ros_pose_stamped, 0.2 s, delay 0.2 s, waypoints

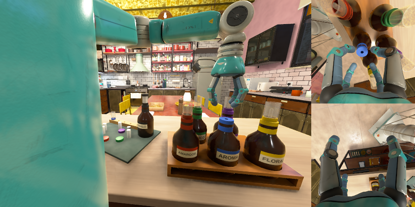R 306 -298 304, 0 0 -100, 0 100 0, 126, tips 0 -73 123, 72 0 123, 0 72 123, -72 0 123. L 471 243 236, 2 1 -100, 25 97 1, 51, tips 0 32 123, 32 0 123, 0 -32 123, -32 0 123. Base. Head 59 12. Camera 125 79 294, 51 84 -20, 86 -52 0
right_pose: {position: {x: 0.3064, y: -0.2977, z: 0.3039}, orientation: {x: -0.001, y: -1.000, z: -0.001, w: 0.000}}
right_gripper: {position: 0.1261}
right_thumb: {thumb_x: 0.0000, thumb_y: -0.0726, thumb_z: 0.1232}
right_index: {index_x: 0.0724, index_y: 0.0000, index_z: 0.1233}
right_middle: {middle_x: 0.0000, middle_y: 0.0724, middle_z: 0.1233}
right_ring: {ring_x: -0.0724, ring_y: 0.0000, ring_z: 0.1233}
left_pose: {position: {x: 0.4715, y: 0.2434, z: 0.2362}, orientation: {x: 0.129, y: 0.992, z: 0.005, w: 0.011}}
left_gripper: {position: 0.0508}
left_thumb: {thumb_x: 0.0000, thumb_y: 0.0317, thumb_z: 0.1227}
left_index: {index_x: 0.0324, index_y: 0.0000, index_z: 0.1231}
left_middle: {middle_x: 0.0000, middle_y: -0.0325, middle_z: 0.1229}
left_ring: {ring_x: -0.0324, ring_y: 0.0000, ring_z: 0.1229}
base: {forward: 0.0000, left: 0.0000, turn_left: 0.000}
head: {pan: 1.028, tilt: 0.202}

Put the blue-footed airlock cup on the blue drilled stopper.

right_pose: {position: {x: 0.3056, y: -0.2975, z: 0.3035}, orientation: {x: 0.000, y: -1.000, z: -0.001, w: 0.001}}
right_thumb: {thumb_x: 0.0000, thumb_y: -0.0725, thumb_z: 0.1232}
right_index: {index_x: 0.0723, index_y: 0.0000, index_z: 0.1233}
right_middle: {middle_x: 0.0000, middle_y: 0.0723, middle_z: 0.1233}
right_ring: {ring_x: -0.0723, ring_y: 0.0000, ring_z: 0.1233}
left_pose: {position: {x: 0.4383, y: 0.3306, z: 0.2617}, orientation: {x: 0.128, y: 0.992, z: 0.005, w: 0.010}}
left_gripper: {position: 0.0399}
left_thumb: {thumb_x: 0.0000, thumb_y: 0.0247, thumb_z: 0.1210}
left_index: {index_x: 0.0219, index_y: 0.0000, index_z: 0.1204}
left_middle: {middle_x: 0.0000, middle_y: -0.0220, middle_z: 0.1203}
left_ring: {ring_x: -0.0219, ring_y: 0.0000, ring_z: 0.1203}
head: {pan: 1.017, tilt: 0.204}
